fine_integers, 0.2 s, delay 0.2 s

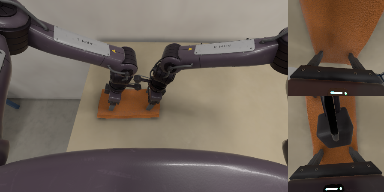R 442 -22 234, 0 24 -97, 100 0 0, 84. L 441 156 233, 0 34 -94, -100 0 0, 84. Base. Head 0 60. Camera 124 0 830, 49 0 -87, 0 -100 0
44172,-2234,23428,-20965,-20889,-2615,8417,44086,15591,23268,-20264,20352,3594,8444,0,0,0,1,10493

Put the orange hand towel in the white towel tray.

44143,-2247,22449,-20959,-20895,-2621,8417,44089,15560,22285,-20259,20359,3583,8444,0,1,-2,-17,10500
